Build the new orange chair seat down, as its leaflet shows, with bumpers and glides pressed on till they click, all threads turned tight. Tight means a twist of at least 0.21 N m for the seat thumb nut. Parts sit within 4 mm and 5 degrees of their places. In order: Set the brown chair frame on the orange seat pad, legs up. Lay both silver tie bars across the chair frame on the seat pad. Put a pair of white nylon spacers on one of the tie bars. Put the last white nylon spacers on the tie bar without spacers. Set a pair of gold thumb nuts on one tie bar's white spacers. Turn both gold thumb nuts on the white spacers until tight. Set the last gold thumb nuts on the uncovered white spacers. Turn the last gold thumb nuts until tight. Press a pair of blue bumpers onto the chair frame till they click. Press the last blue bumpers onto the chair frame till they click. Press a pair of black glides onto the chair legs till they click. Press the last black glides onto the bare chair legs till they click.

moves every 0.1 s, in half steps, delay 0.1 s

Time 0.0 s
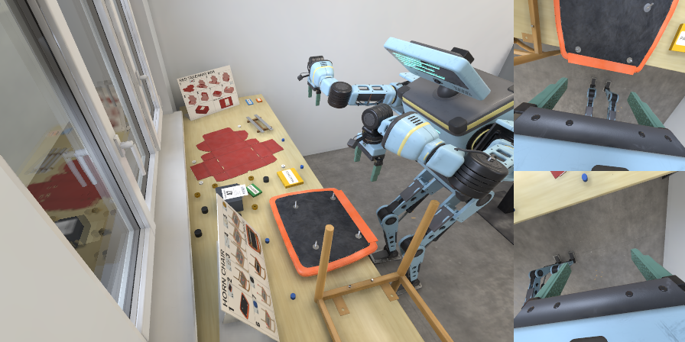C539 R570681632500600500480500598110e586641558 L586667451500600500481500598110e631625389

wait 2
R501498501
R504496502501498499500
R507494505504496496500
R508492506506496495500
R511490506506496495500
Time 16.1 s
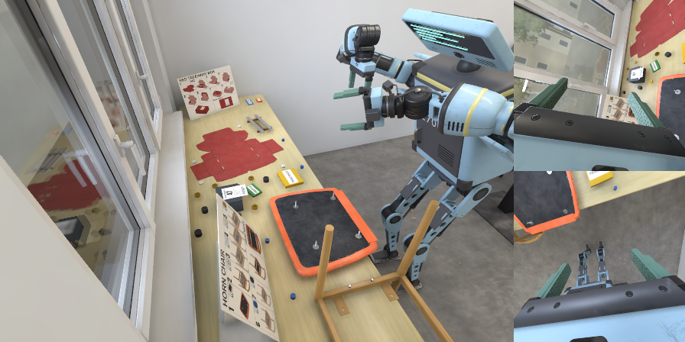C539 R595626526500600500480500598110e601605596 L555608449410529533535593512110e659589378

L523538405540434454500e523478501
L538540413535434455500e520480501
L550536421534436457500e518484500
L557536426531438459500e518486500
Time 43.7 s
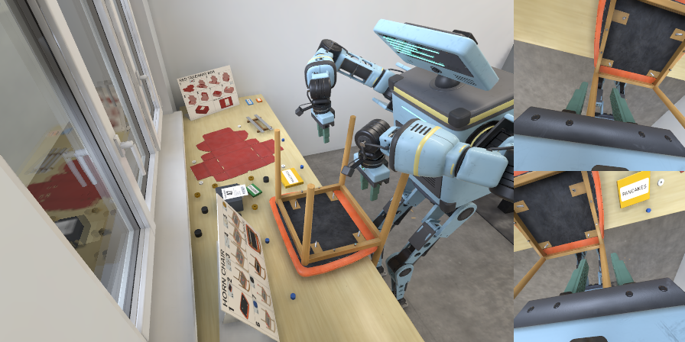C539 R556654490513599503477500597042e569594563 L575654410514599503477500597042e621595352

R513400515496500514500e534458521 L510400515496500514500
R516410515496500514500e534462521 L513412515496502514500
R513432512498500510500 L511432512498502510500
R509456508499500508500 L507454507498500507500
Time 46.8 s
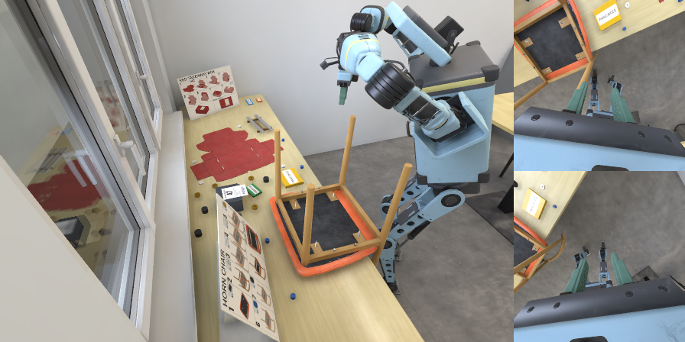C539 R610626590500600500540500592042e669583639 L577626514500600500540500592042e582582438

B493483458
B495487469
B496492480
B499496491
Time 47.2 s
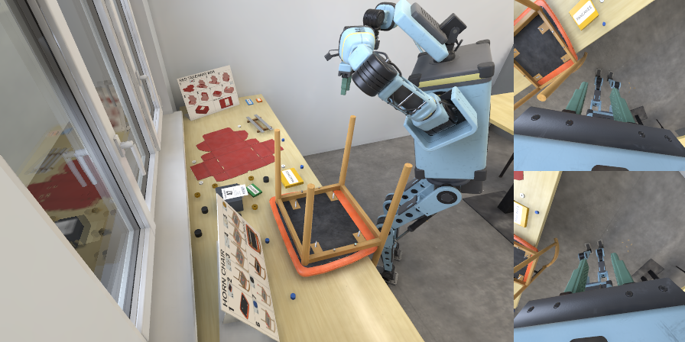C539 R627626605500600500552500586042e692583645 L584626534500600500552500586042e579582458

B503498498
B511498501
B519496501
L497502505500500500500 B527493500
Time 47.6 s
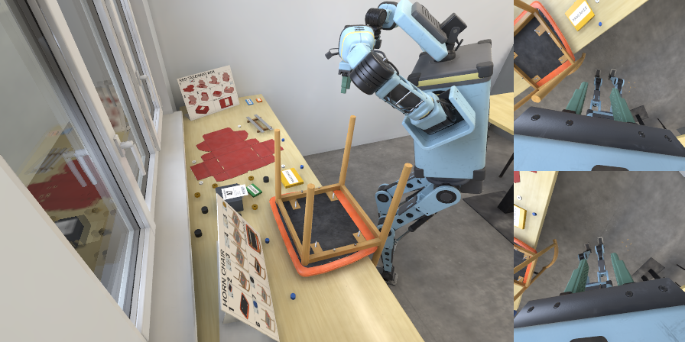C539 R628626607500600501553500585042e693583647 L584626536500600500553500585042e577582461

B534491500
B541489500
B548488500
B553486500
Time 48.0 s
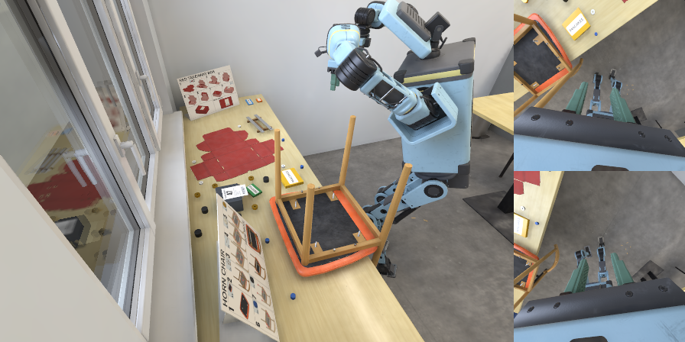C539 R618626618500600500553500585042e683583658 L574626547500600500553500585042e567582471

B558485500
B562485500
L499500501 B565484500
B566483500
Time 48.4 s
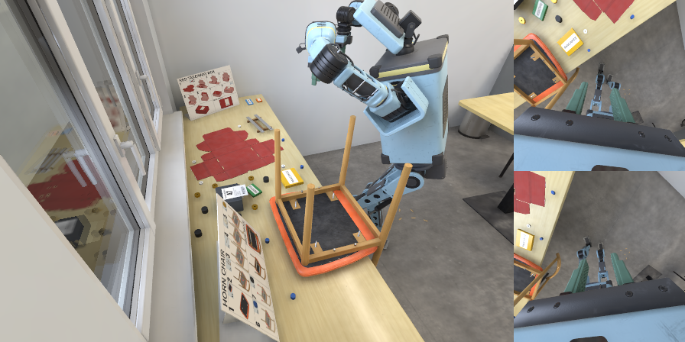C539 R600626636500600500553500585042e665583676 L556626566500600500553500585042e549582490

B567483500
B568483500
B567483500
B565484500
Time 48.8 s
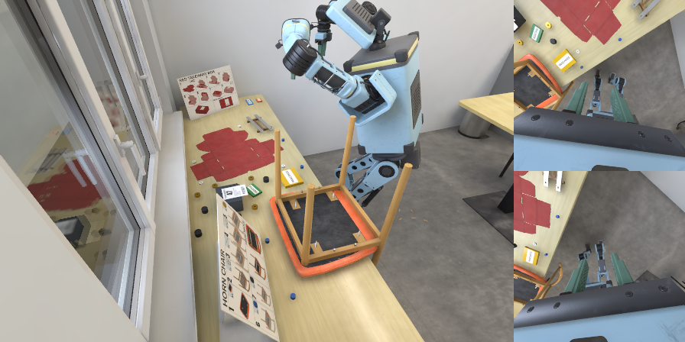C539 R579626659500600500553500585042e644583698 L535626588500600500553500585042e528582512

B562485500
B558485500
B554486500
B548488500
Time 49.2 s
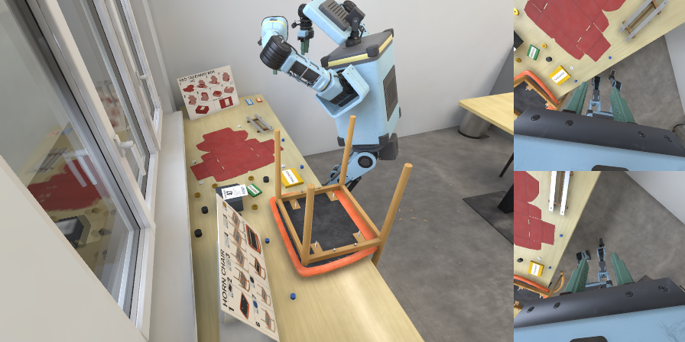C539 R559626679500600500553500585042e625583719 L515627609500600500553500585042e509582533

B542490500
B535491500
B528493500
B520495500
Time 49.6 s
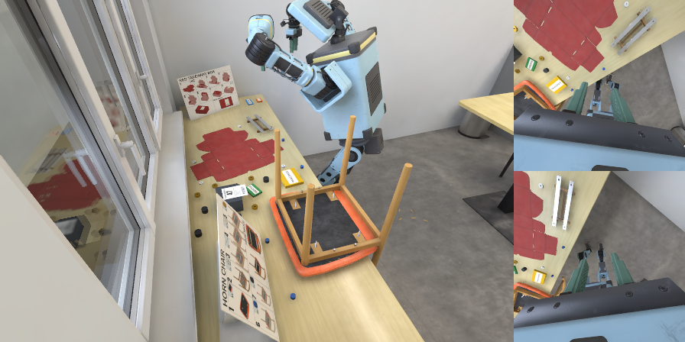C539 R545626693500600500553500585042e611583733 L501627623500600500553500585042e495582547

B512497500
hold
hold
hold
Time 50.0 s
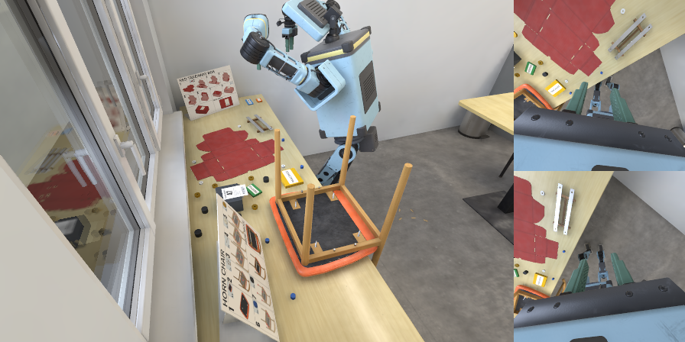C539 R541627698500600500553500585042e607583737 L497627628500600500553500585042e491582551

hold
hold
hold
L500500500
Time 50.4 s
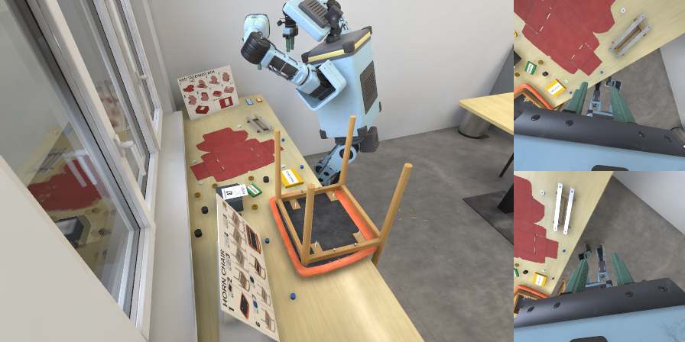C539 R541626697500600500553500585042e607583737 L497626627500600500553500585042e491582551

hold
hold
hold
L496522511500504500500
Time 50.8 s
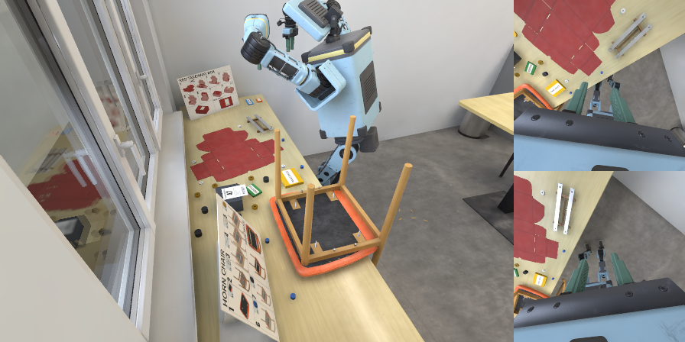C539 R541626697500600500553500585042e607583737 L497626627500600500553500585042e491582551

L493548522500510500500
L488572535500514500500
L485588543500518500500e479528540
L484596546500520500500
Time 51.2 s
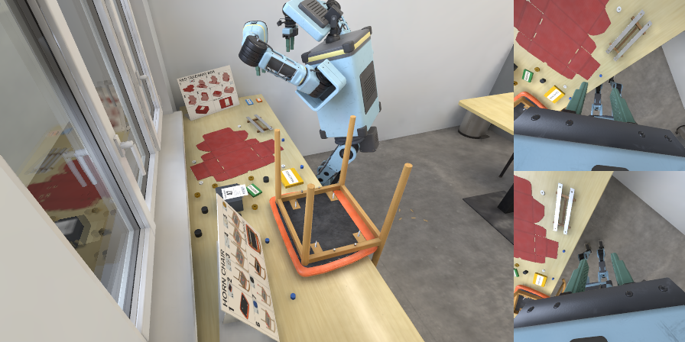C539 R541626697500600500553500585042e607583737 L495638633500600500560500580042e488585555

L484598546500520500500
L483600544500518500500
L483598547501520501500
L483598547503520500500e487544552
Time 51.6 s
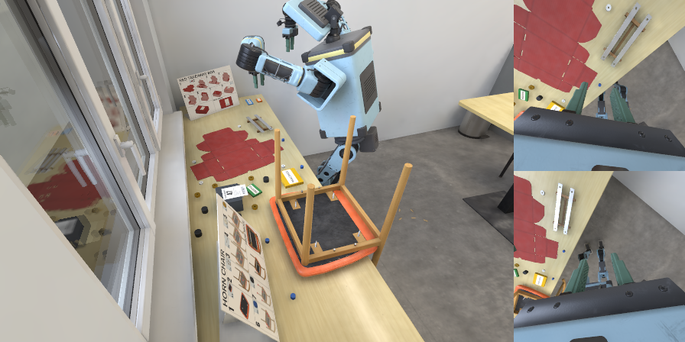C539 R541626697500600500553500585042e607583737 L492660643500600499571500570042e483594566

L484598546503520500500
L484598546501520501500
L483598547500520500500
L483600547500518500500e499558557
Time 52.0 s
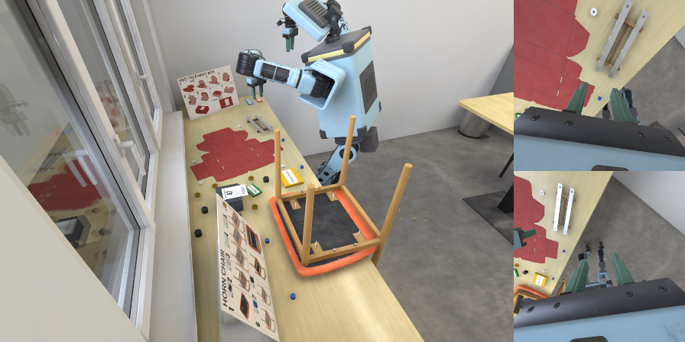C539 R541626697500600500553500585042e607583737 L488681653500600500581500559042e480605578

L483598547501518501500e505556557
L485596543501518501500e508560552
L486596536501516501500e508562546
L490592525501512501500e509560537
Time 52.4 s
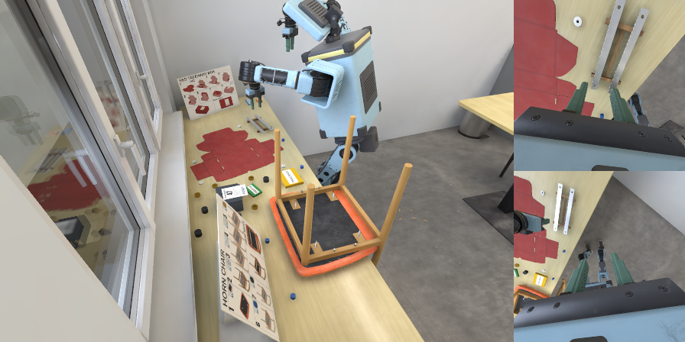C539 R541626697500600500553500585042e607582737 L485703663500600499588500547042e481619590

L495584515500506500500e510554526
L495560510
L500546503501502501500
L499524501
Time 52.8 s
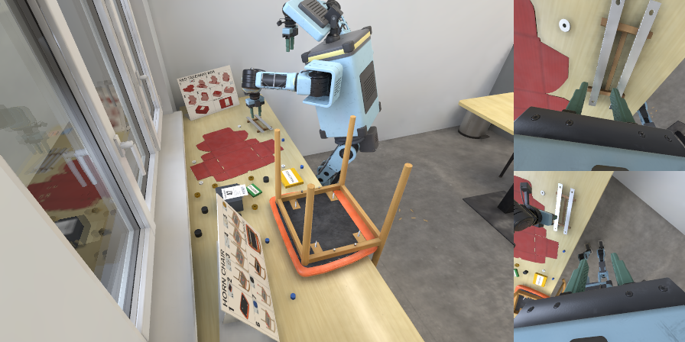C539 R541626697500600500553500585042e607582737 L484719666500600499590500543042e483630596

hold
L500500500
hold
L500504500
L500522500
